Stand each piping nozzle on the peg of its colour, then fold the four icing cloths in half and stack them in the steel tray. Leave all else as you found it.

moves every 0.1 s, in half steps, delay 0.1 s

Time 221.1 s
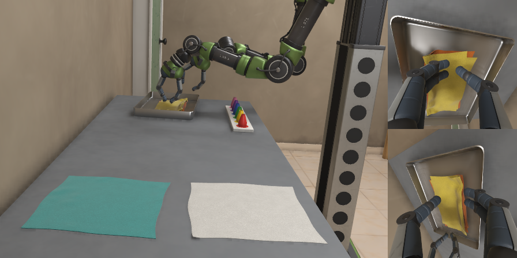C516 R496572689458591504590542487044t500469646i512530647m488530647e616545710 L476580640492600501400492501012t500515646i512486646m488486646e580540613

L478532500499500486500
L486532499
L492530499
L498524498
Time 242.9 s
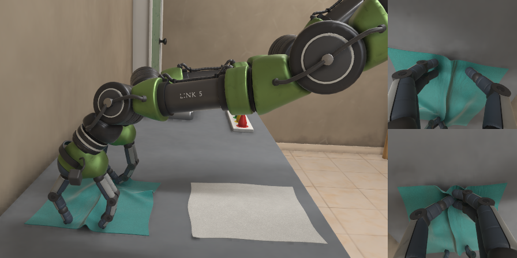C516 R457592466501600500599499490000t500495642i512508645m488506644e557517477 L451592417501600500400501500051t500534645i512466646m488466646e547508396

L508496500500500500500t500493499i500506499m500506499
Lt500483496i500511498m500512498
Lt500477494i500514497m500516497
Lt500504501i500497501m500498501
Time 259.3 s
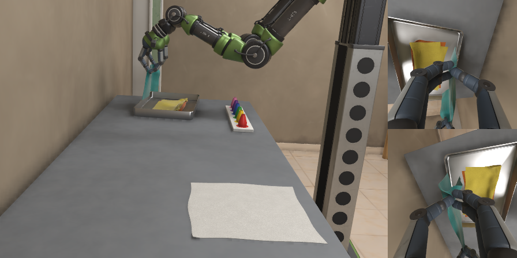C516 R458552691487599501598513487000t500495642i512508645m488506644e563526702 L457552642486599501401486502000t500505641i512494643m488493644e559528617

R508528497 L522528498
R508530499 L520530498
R512528499 L518528499
R516528499 L518528499
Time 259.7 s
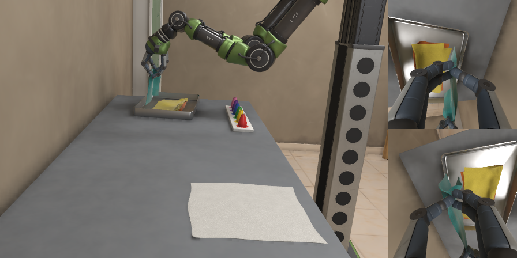C516 R459556691487599501598513487000t500495642i512508645m488506644e565527702 L460557642486599501401486502000t500505641i512494643m488493644e563531616

R520526498500500504500 L520524498500500504500
R522524498500500506500 L524524498500500506500
R526522498501500508500 L526522498501500508500
R528520498501500508500 L528520498501500508500
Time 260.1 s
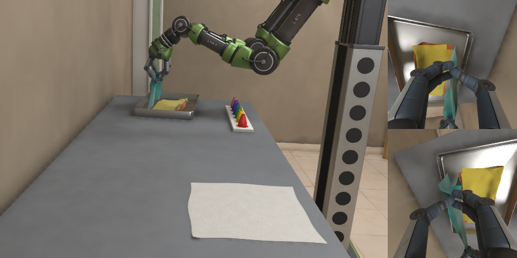C516 R461561691485599501598515487000t500495642i512508645m488506644e569530702 L463561642484599501401484502000t500505641i512494643m488493644e567533615

R530520498501500508500 L528520498501500508500
R530518498501500508500 L526520498501500508500
R530520498501500508500 L526520498501500508500
R532520499501500508500 L526520498501500508500
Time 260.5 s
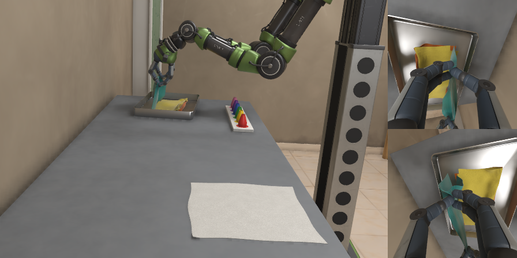C516 R465564690480598501597520487000t500495642i512508645m488506644e575534703 L466565641480598502402480502000t500505641i512494643m488493644e573537614

R532520497501500508500 L526518498501500508500m500517492
R534520497501500508500 L524518498501500508500
R532518497501500508500 L524518498501500508500
R532520497501500508500 L524520498501500508500
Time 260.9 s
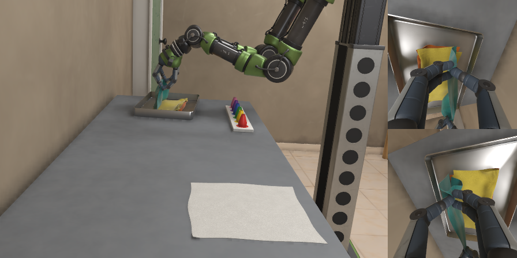C516 R470568690476597501596524487000t500495642i512508645m488506644e582537703 L470568641476597502403476502000t500505641i512494643m488493644e579539612

R532520497501500508500 L524520498501500508500
R532520497501500508500 L524520498501500508500
R532520499501500508500 L526520498501500508500
R532520499501500508500 L524520498501500508500
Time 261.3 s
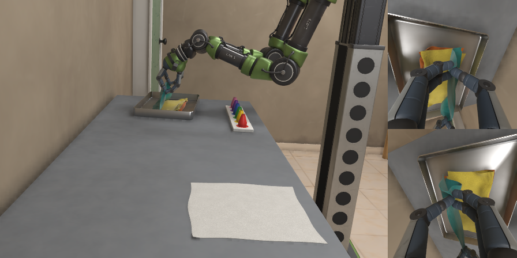C516 R475571690472596502595528487000t500495642i512508645m488506644e589540704 L474571641472596502404471502000t500505641i512494643m488493644e585541611

R532520497501500508500 L526520498501500508500
R532520497501500510500 L524520498501500508500
R532522497501500508500 L524520498501500508500
R530520498501500508500 L524520498501500508500
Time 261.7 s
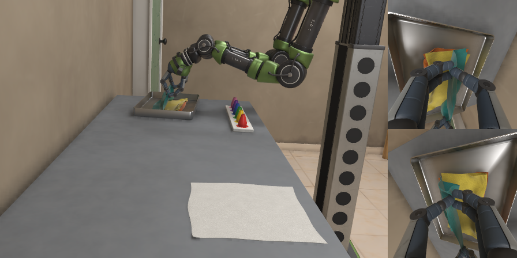C516 R480574689467594502594533487000t500495642i512508645m488506644e596542705 L477575641467594503406467502000t500505641i512494643m488493644e591543609

R530522498501500508500 L524520498501500508500
R530522498501500508500 L524522498501502508500
R530522498501500508500 L524522498501502508500
R528520498501500508500 L526520498501500508500
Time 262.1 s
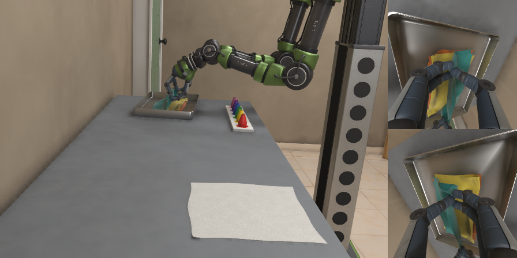C516 R484578689463593503592537487000t500495642i512508645m488506644e603544707 L481578640463593503407463502000t500505641i512494643m488493644e597544607

R526520498503500508500 L526520498501500508500
R526520498501500508500 L526518498501500508500
R524518498 L524518498500500506500
R522518498500500506500 L522516498
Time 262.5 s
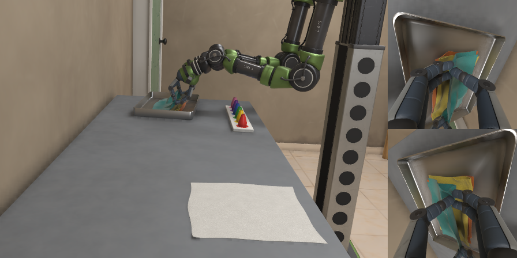C516 R488581689459591503590541487000t500495642i512508645m488505644e609545708 L484582640459591504409459502000t500505641i512494643m488493644e602545605

R518514499 L518514499500500504500
R516512499 L514512499500500502500
R512508499 L512508499
R508504499 L508506499
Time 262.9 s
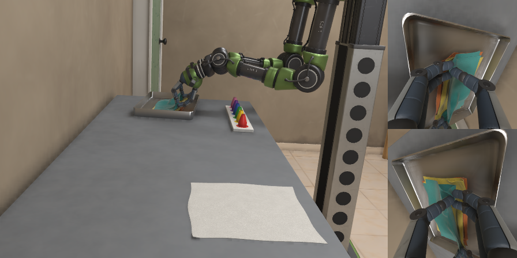C516 R491584689458590503590543488000t500495642i512508645m488505644e613545709 L487584640458591504409458502000t500505641i512494643m488493644e606545604

hold
R504500500
hold
hold
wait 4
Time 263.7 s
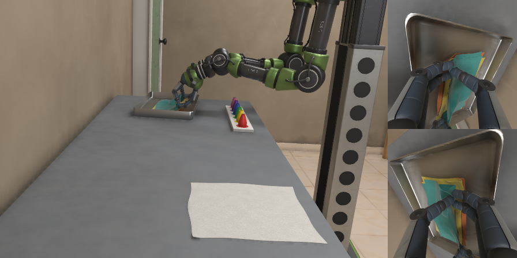C516 R491584688458590503590543488000t500495642i512508645m488505644e614545709 L487585640458591504409458502000t500505641i512494643m488493644e606545603

R504500500 L504500502
R506502502 L506502502
R510506501 L510504501
R512506501 L512504501
R512506501500500498500 L512504501
R510504501 L512504501
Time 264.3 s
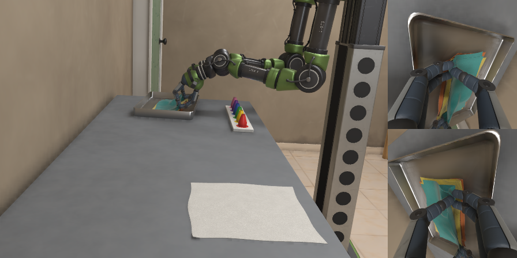C516 R492585689458590504590543488000t500495642i512508645m488505644e615545709 L488585640458591504409458502000t500505641i512494643m488493644e607546603

hold
hold
R502500500
hold
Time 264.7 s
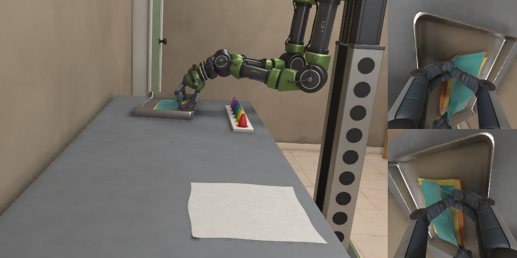C516 R493586689458591503590542488000t500495642i512508645m488505644e615545710 L490586640458591504409458502000t500505641i512494643m488493644e608546603

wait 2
Rt500520488i500482491
Rt500514493i500488494m500490495 Lt500488494i500509496m500511495
Rt500499500i500499499m500501500 Lt500501501i500499501m500499500
Rt500490503i500507501m500509502 Lt500511504i500491503m500492502
Rt500488504i500508502m500510503 Lt500512505i500490503m500491503
Rt500488504i500508502m500509502 Lt500511504i500491502m500492502
Rt500492501i500506501m500507501 Lt500507501i500494501m500494501
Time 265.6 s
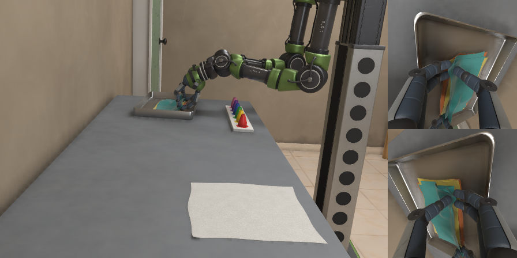C516 R493586689458591503590542488007t500488644i512512645m488512646e615545710 L490586640458591504409458502007t500513644i512488646m488488646e608546603

R502498500t500496500 Li500496500m500496500
R502496500t500497500i500504500m500504500 L502496502t500503500i500497500m500497500
R502494500t500497500i500504500m500503500 L502494502t500503500i500496500m500496500
R502492500t500496500i500504500m500504500 L502490500t500504500i500496500m500496500
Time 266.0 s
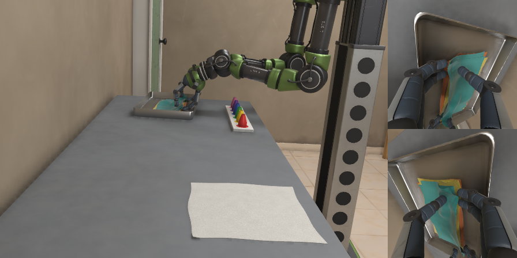C516 R493586689458591503590542488021t500480645i512518646m488518647e615545710 L490586640458591504409458502020t500519646i512482647m488482647e608546603

R502490500t500496500i500504500m500504500 L502490500t500504500i500495500m500495500
R502486500 L502488500t500503500i500497500m500497500
R504484500 L504486500
R506482500 L506482500
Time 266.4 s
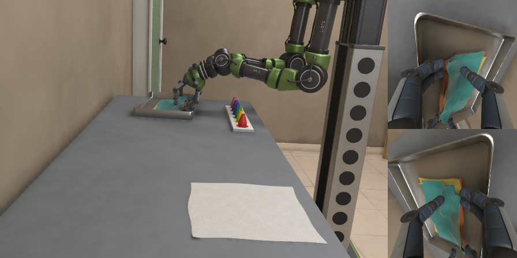C516 R493585689458591503590542487029t500476646i512523646m488523647e615545710 L490585640458591504409458502029t500524646i512477647m488477647e608546603

R510480499 L510478499
R512476499t500496500i500504500m500504500 L512476499t500504500i500496500m500496500
R514470499t500493500i500507500m500507500 L514470499t500507500i500493500m500493500
R516466499 L516466499
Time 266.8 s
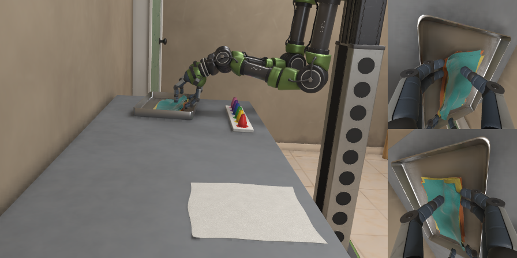C516 R494582689458591503590542488032t500475646i512524646m488524647e616546710 L491582640458591504409458502032t500525646i512476647m488476647e609546602

R516460499 L516462499
R516460499 L514458499
R510456499 L510456499
R506456500 L506456500
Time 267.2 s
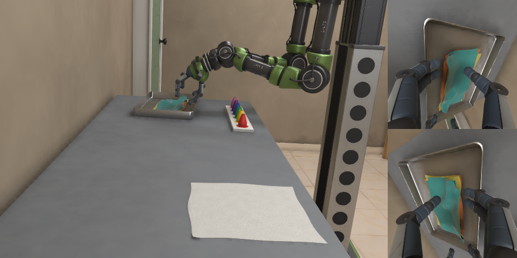C516 R497576688458591503590542488044t500469646i512530647m488530647e617546710 L493576640458591504409458502044t500531646i512470647m488470647e610546602

R502458500 L502458500
R502462500 L502462500
R502470502 L502468500
R502476500 L502476500
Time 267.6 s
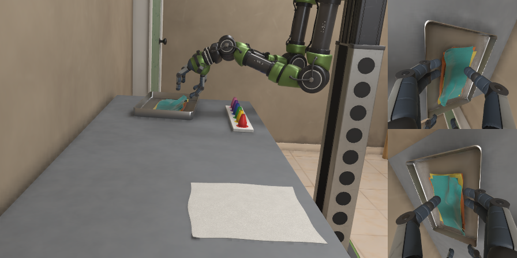C516 R497570688458591503590542488044t500469646i512530647m488530647e617546710 L493570640458591504409458502044t500531646i512470647m488470647e609546602

hold
L502492500
R502496500
hold
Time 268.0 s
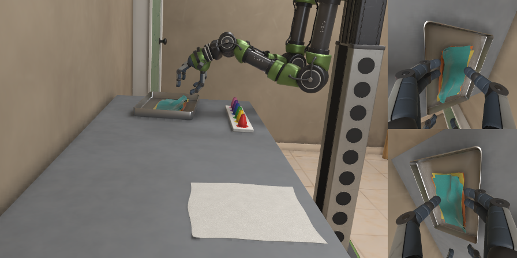C516 R497567688458591503590542488044t500469646i512530647m488530647e616546710 L493567640458591504409458502044t500531646i512470647m488470647e609546603

hold
hold
B500504500
B499510500
B499517501
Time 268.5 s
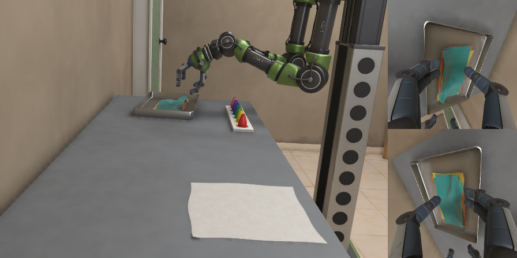C516 R497567688458591503590542488044t500469646i512530647m488530647e616546709 L493566640458591504409458502044t500531646i512470647m488470647e609546602

L502500494500500500500 B498523501
B498528501
B498533501
B498538502
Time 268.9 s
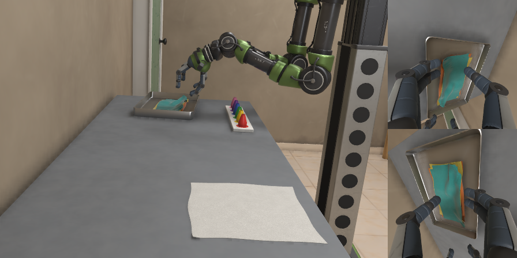C516 R497567679458591503590542488044t500469646i512530647m488530647e616546700 L493567631458591503409458502044t500531646i512470647m488470647e609546593

B497542502
B496547502
B496551502
B496556503
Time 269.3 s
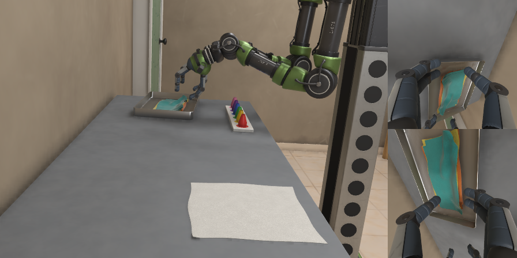C516 R497567661458591503590542488044t500469646i512530647m488530647e615546683 L493567613458591503409458501044t500531646i512470647m488470647e609546576

B496559503
B496563503
B495565503
B495568503
